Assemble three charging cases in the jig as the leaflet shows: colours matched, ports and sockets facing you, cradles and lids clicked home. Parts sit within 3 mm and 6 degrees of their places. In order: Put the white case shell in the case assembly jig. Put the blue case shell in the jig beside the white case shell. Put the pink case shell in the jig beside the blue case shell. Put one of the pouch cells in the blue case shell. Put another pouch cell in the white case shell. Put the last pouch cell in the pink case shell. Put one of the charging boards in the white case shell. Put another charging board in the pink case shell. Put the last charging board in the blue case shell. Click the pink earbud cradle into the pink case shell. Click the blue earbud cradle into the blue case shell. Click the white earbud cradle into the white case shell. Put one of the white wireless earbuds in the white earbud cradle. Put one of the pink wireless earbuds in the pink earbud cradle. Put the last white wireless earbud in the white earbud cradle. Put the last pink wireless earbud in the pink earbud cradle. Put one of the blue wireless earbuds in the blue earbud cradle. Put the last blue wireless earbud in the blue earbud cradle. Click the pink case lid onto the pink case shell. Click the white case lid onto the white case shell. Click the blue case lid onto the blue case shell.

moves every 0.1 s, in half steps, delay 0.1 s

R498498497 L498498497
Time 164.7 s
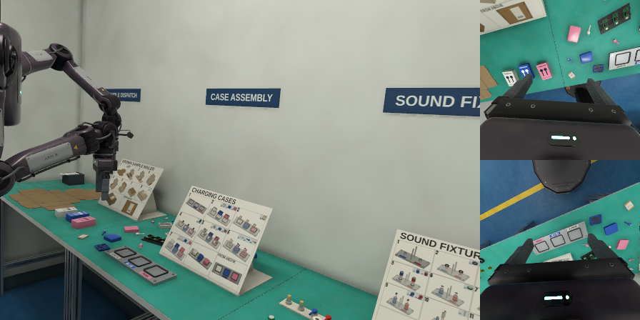C506 R384572529500600500448500585110e344546452 L352565626500600500552500415110e294446617

L499498498
R501500497 L496494505
R501500497 L491490513503500501500
L485486524507500500500
L480482535507502500500
L472476542507502500500
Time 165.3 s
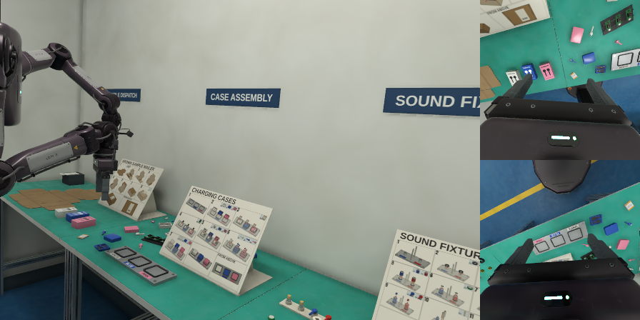C506 R384572529500600500448500585110e344546452 L350563630500600502552502415110e292446617

L466472551510502501500
L460468557511502502500
L454466561509502503500e472482494
L445464562509504503500e467482493
L438462562511504502500e460488493
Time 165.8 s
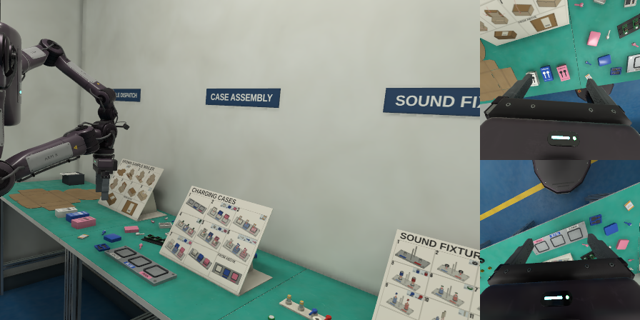C506 R384572529500600500448500585110e344546452 L340556645499599510550509414110e284442616

L431464559509502503500
L426468555508504505500
L422472548505504504500
L417476542503504505500
L419482533503506505500e450510492
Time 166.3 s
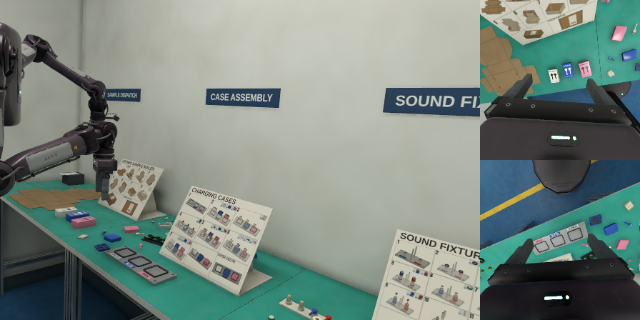C506 R384572529500600500448500585110e344546452 L321547662496598517547517413110e269440613

L423490524500508504500e448520493
L428500513498510504500e452524493
L435508506497512502500e455528493
L447516499496512500500e459534496
L457522492494514502500e466542498
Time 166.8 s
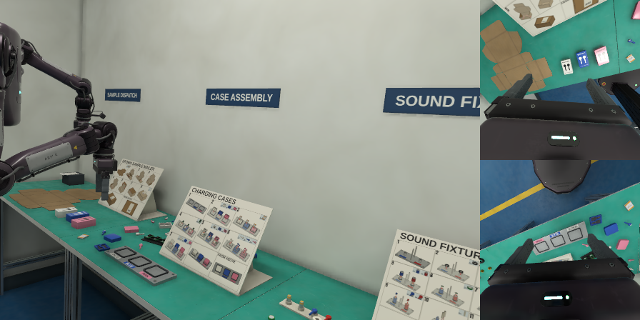C506 R384572529500600500448500585110e344546452 L300546669495598517538517409110e254445611

L469528485493518500500e471546500
L481532479493520500500e477548501
L492532477493524500500e483552504
L504534473490526499500e489554505
L513534472492528498500e494554506
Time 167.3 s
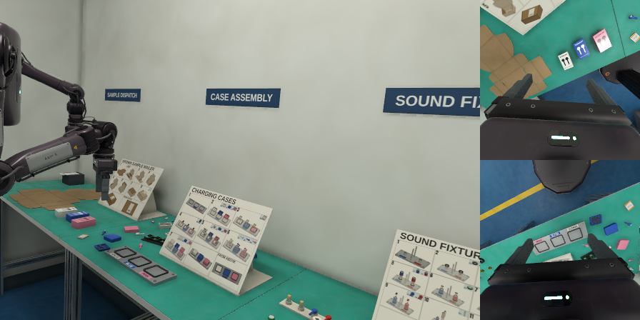C506 R384572529500600500448500585110e344546452 L293554665498599510521510403110e246457610

L522532471492530498500e504554509
L532526472492532498500e512546511
L535524473493532500500e518540512
L539518475494532499500e520540513
L541514478496534498500e519538511
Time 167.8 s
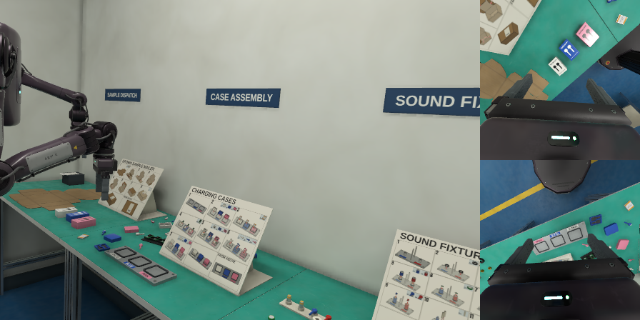C506 R384572529500600500448500585110e344546452 L300563659501600502491502400110e247469612

L541510478497534499500e522532512
L539504482500530500500e525526513
L541500486500528500500e524518511
L536500486500528500500e528512513
L534496490500526500500
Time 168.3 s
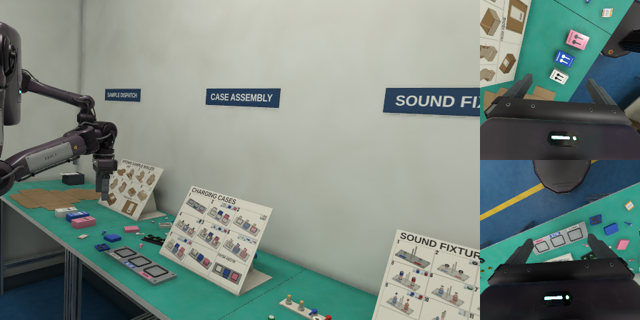C506 R384572529500600500448500585110e344546452 L312566654501600499461500408110e253476615

L528494492501524502500
L523494492501520502500
L520492494503516501500
L516492495502512499500e517496508
L513494494500510500500e516494506
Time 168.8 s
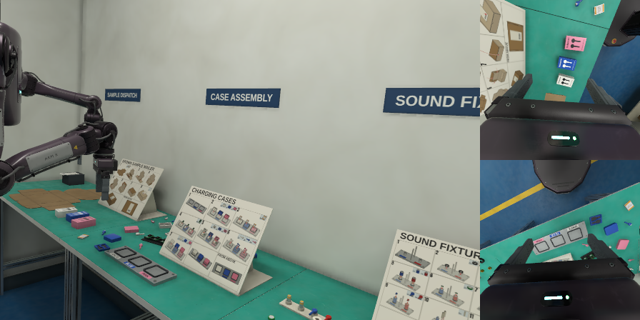C506 R384572529500600500448500585110e344546452 L319565653500600500442500418110e258478617

L509494496500506500500e511504502
L502498496501504502500
hold
hold
hold
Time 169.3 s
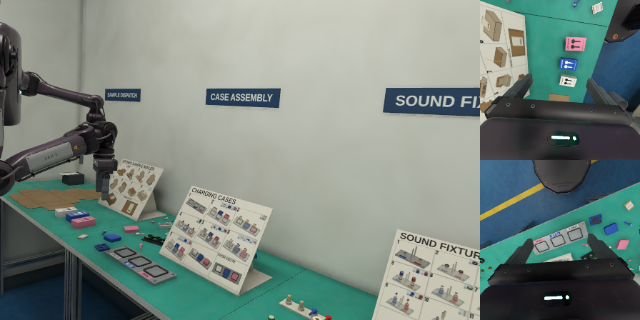C506 R384572529500600500448500585110e344546452 L322565652500600500437500422110e260478618

hold
L498496497
L498494494
L498496494
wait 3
R499498498
R504496502502498496500
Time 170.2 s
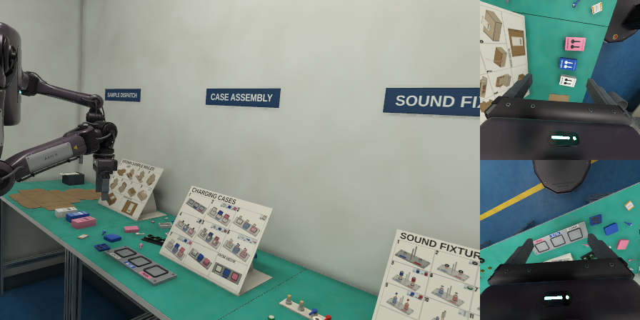C506 R384572529500600500448500585110e344546452 L321565652500600500438500422110e259478617

R511494510505496492500
R515490516505494490500
R521488525507490486500
R528484532509488480500
R529478538509486477500
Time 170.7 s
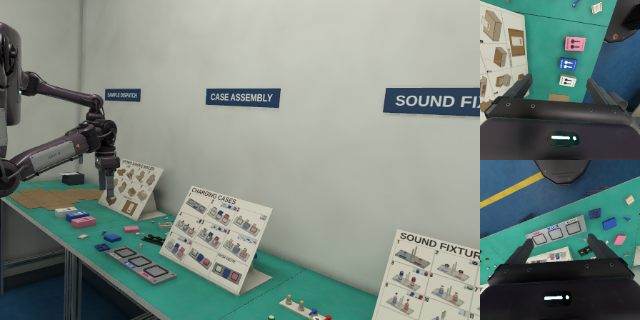C506 R387570533508600504443501582110e348546452 L321565652500600500438500422110e259478617

R532472546513482475500
R534470552515480471500
R534466557515476469500
R532462560515474469500
R530460564515470469500
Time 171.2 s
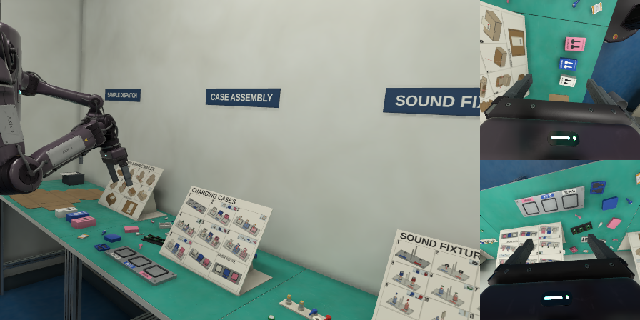C506 R396563547531593519431509571110e362543453 L321565652500600500438500422110e259478617

R525460565514466467500
R520462564514464467500
R516466558513464468500e571462507
R512470552509462470500e575454506
R511478543506458472500e573448503
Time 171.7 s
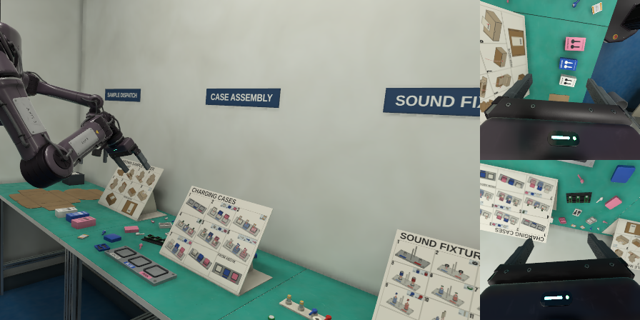C506 R403552566548576543416526549110e381535455 L321565652500600500438500422110e259478617

R512488533502458477500e571444499
R512496523496458479500e568436499
R515502509493458481500e564430496
R518504498489460483500e561426494
R520504490484462486500e554422499
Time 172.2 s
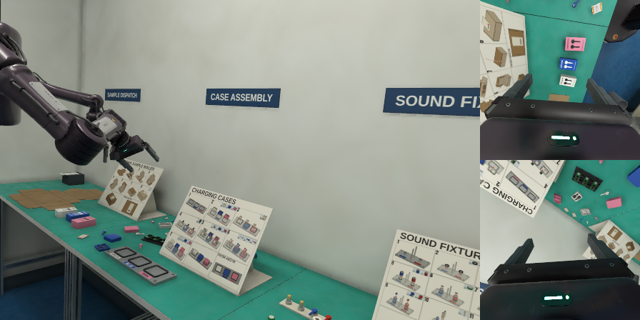C506 R407550575543566562412546513110e401518454 L321565652500600500438500422110e259478617

R522502483481462489500e548418500
R523500476478462488500e540416500
R523496469476464489500e534416502
R526490459475468490500e528412503
R531486452471470492500e523412502
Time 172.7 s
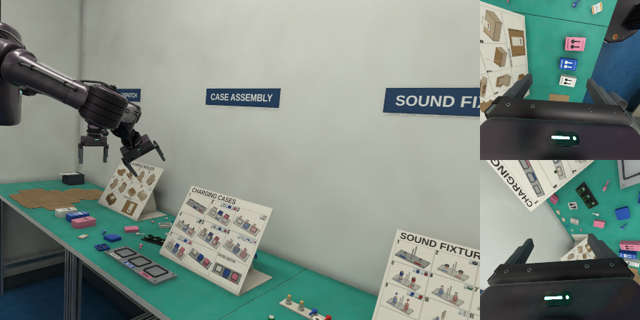C506 R413551571529573562421555472110e414495453 L321565652500600500438500422110e259478617

R535482444470474493500e518412498
R540480433470478493500e509416496
R542476425469484496500e506420494
R545470419469490501500e499418491
R546462413471494502500e494418487
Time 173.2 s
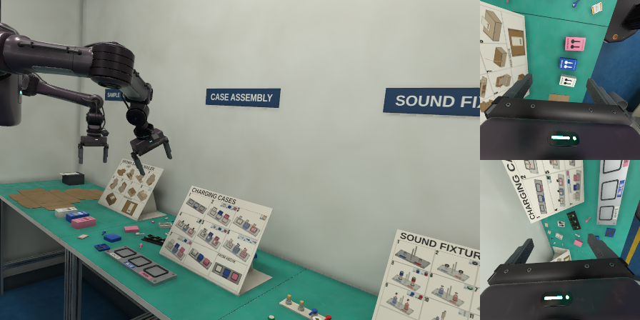C506 R424546554521587544435546440110e418471450 L321565652500600500438500422110e259477617

R544458410472498501500e490426485
R541452409473502503500e487432484
R535450411476504506500e483434485
R530446414478508507500e480440484
R524444415481510507500e480448484
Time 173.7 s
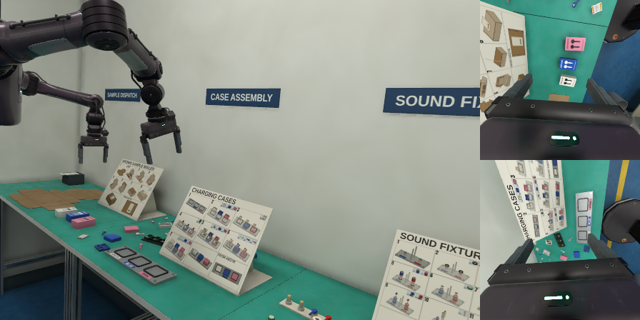C506 R436534530518596521434527430110e414450444 L321565652500600500438500422110e259477617

R517444420484510508500e479452483
R512446423487512509500e478454481
R507448429489514509500e477460484
R502450437491514508500e479466485
R499454443494512509500e480470487
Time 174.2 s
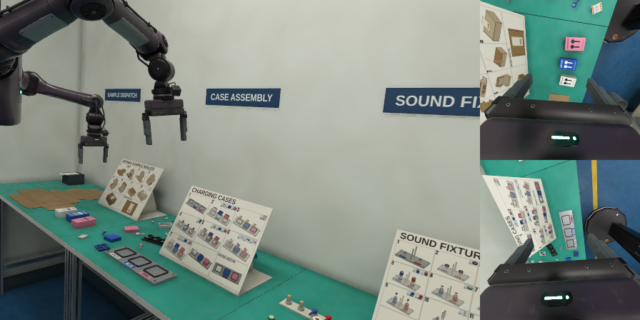C506 R441519509511599505425512435110e408437436 L321565652500600500438500422110e259477617

R496458450497512509500e481474489
R495464456495512508500e484478489
R494468461497510507500e486482493
R492472469499508506500e487484494
R493478474499508506500e491488497
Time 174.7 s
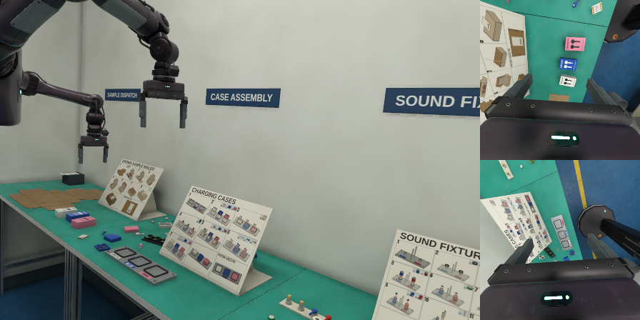C506 R440508496503600501418503444110e402430430 L321565652500600500438500422110e259478617

R494482480500506504500e494490499
R496488486499504503500
R498494489
hold
hold
